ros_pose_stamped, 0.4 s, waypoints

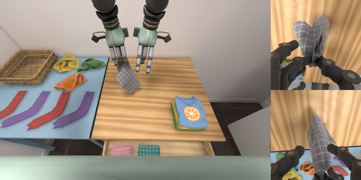R 567 -29 1099, 0 17 -98, -100 1 0, 39, tips 0 -30 145, 23 102 129, 0 27 147, -23 103 129. L 565 63 1099, -1 -17 -99, 100 1 -1, 1, tips 0 7 143, 23 -39 153, 0 -11 145, -23 -25 147. Base. Head 0 54. Camera 129 0 1445, 58 0 -82, 0 -100 0
right_pose: {position: {x: 0.5671, y: -0.0292, z: 1.0992}, orientation: {x: -0.701, y: 0.708, z: 0.063, w: 0.061}}
right_gripper: {position: 0.0393}
right_thumb: {thumb_x: 0.0000, thumb_y: -0.0295, thumb_z: 0.1452}
right_index: {index_x: 0.0230, index_y: 0.1022, index_z: 0.1292}
right_middle: {middle_x: 0.0000, middle_y: 0.0274, middle_z: 0.1470}
right_ring: {ring_x: -0.0230, ring_y: 0.1026, ring_z: 0.1290}
left_pose: {position: {x: 0.5650, y: 0.0631, z: 1.0994}, orientation: {x: 0.702, y: 0.707, z: -0.063, w: 0.058}}
left_gripper: {position: 0.0008}
left_thumb: {thumb_x: 0.0000, thumb_y: 0.0070, thumb_z: 0.1434}
left_index: {index_x: 0.0230, index_y: -0.0391, index_z: 0.1528}
left_middle: {middle_x: 0.0000, middle_y: -0.0115, middle_z: 0.1452}
left_ring: {ring_x: -0.0230, ring_y: -0.0251, ring_z: 0.1467}
base: {forward: 0.0000, left: 0.0000, turn_left: 0.000}
head: {pan: 0.001, tilt: 0.950}

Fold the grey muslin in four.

right_pose: {position: {x: 0.5677, y: -0.0473, z: 1.1049}, orientation: {x: -0.701, y: 0.708, z: 0.063, w: 0.061}}
right_gripper: {position: 0.0397}
right_thumb: {thumb_x: 0.0000, thumb_y: -0.0302, thumb_z: 0.1450}
right_index: {index_x: 0.0230, index_y: 0.1029, index_z: 0.1286}
right_middle: {middle_x: 0.0000, middle_y: 0.0276, middle_z: 0.1470}
right_ring: {ring_x: -0.0230, ring_y: 0.1027, ring_z: 0.1289}
left_pose: {position: {x: 0.5656, y: 0.0654, z: 1.1045}, orientation: {x: 0.703, y: 0.707, z: -0.060, w: 0.055}}
left_gripper: {position: 0.0001}
left_thumb: {thumb_x: 0.0000, thumb_y: 0.0020, thumb_z: 0.1409}
left_index: {index_x: 0.0230, index_y: -0.0393, index_z: 0.1528}
left_middle: {middle_x: 0.0000, middle_y: -0.0047, middle_z: 0.1428}
left_ring: {ring_x: -0.0230, ring_y: -0.0247, ring_z: 0.1467}
base: {forward: -0.0001, left: 0.0000, turn_left: 0.000}
head: {pan: 0.003, tilt: 0.950}
